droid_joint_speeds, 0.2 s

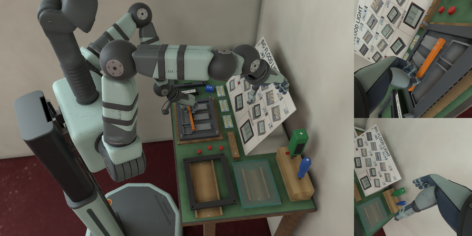R joints 170 -14 -36 99 -43 -35 11, 496 -264 1223, 0 0 -100, 100 0 0, 81, tips 13 -10 103, 18 89 104, 3 90 105, -11 90 102. L joints 114 16 32 126 27 46 -26, 437 105 818, 10 11 -99, -91 42 -5, 5, tips 13 -31 105, 20 -49 105, 4 -48 104, -8 -37 46. Torso joints 715. Base. Camera 42 -710 1869, 24 59 -77, 88 -46 -8

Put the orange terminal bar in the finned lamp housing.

[0.01, 0.00, 0.00, 0.01, 0.00, 0.00, 0.00, 0.00, 0.000, 0.000, 0.000, 0.000, 0.000, 0.000, 0.000, 0.000, 0.000, 0.000, 0.000, 0.000, 0.08, 0.07, -0.03, -0.02, -0.16, -0.21, -0.29, 1.00, 0.000, 0.000, 0.000, 0.000, 0.000, 0.000, 0.000, 0.000, 0.000, 0.000, 0.000, 0.000, 0.000, 0.000, 0.000, 0.00]
